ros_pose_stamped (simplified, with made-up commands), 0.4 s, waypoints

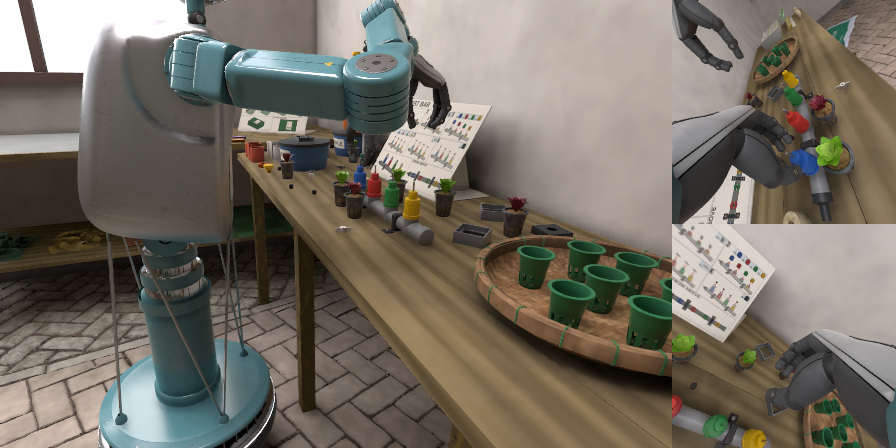R 546 -232 993, 0 0 -100, 99 -17 0, 30, tips 15 24 125, 23 69 126, 6 69 125. L 492 -37 880, -2 2 -100, -36 93 3, 33, tips 15 -23 124, 24 -72 125, 7 -70 125. Base. Camera 48 -982 1078, 35 87 -34, 93 -37 1
right_pose: {position: {x: 0.5465, y: -0.2323, z: 0.9929}, orientation: {x: -0.765, y: -0.644, z: -0.002, w: 0.001}}
right_gripper: {position: 0.0298}
right_thumb: {thumb_x: 0.0152, thumb_y: 0.0243, thumb_z: 0.1246}
right_index: {index_x: 0.0232, index_y: 0.0689, index_z: 0.1256}
right_middle: {middle_x: 0.0063, middle_y: 0.0693, middle_z: 0.1255}
left_pose: {position: {x: 0.4919, y: -0.0368, z: 0.8796}, orientation: {x: 0.182, y: -0.983, z: -0.011, w: 0.010}}
left_gripper: {position: 0.0331}
left_thumb: {thumb_x: 0.0151, thumb_y: -0.0227, thumb_z: 0.1240}
left_index: {index_x: 0.0242, index_y: -0.0717, index_z: 0.1255}
left_middle: {middle_x: 0.0067, middle_y: -0.0700, middle_z: 0.1250}
base: {forward: 0.0000, left: 0.0000, turn_left: 0.000}

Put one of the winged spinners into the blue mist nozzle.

right_pose: {position: {x: 0.5467, y: -0.2324, z: 0.9920}, orientation: {x: -0.765, y: -0.644, z: -0.001, w: 0.001}}
right_gripper: {position: 0.0302}
right_thumb: {thumb_x: 0.0153, thumb_y: 0.0238, thumb_z: 0.1245}
right_index: {index_x: 0.0227, index_y: 0.0689, index_z: 0.1257}
right_middle: {middle_x: 0.0063, middle_y: 0.0686, middle_z: 0.1253}
left_pose: {position: {x: 0.4996, y: 0.0097, z: 0.9155}, orientation: {x: 0.162, y: -0.987, z: -0.011, w: 0.009}}
left_gripper: {position: 0.0320}
left_thumb: {thumb_x: 0.0149, thumb_y: -0.0227, thumb_z: 0.1240}
left_index: {index_x: 0.0242, index_y: -0.0711, index_z: 0.1254}
left_middle: {middle_x: 0.0067, middle_y: -0.0701, middle_z: 0.1250}
base: {forward: 0.0001, left: 0.0002, turn_left: 0.000}
